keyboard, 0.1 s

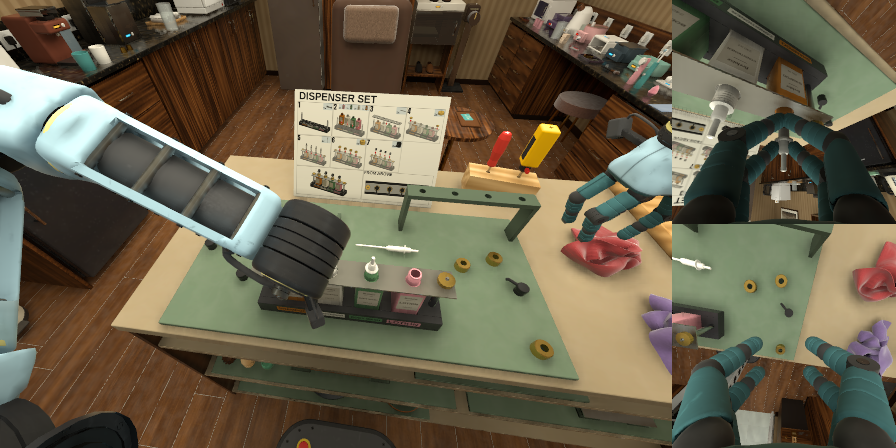R 397 291 261, 0 100 0, 100 0 6, 43, tips 19 -30 131, 19 30 131, -19 30 131, -19 -30 131. L -77 368 247, -22 84 51, -92 0 -39, 0, tips 19 5 130, 19 -5 130, -19 -11 133, -19 11 132. Base. Camera 548, 0 74 67, 100 0 0

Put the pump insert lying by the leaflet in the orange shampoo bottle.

L> f2
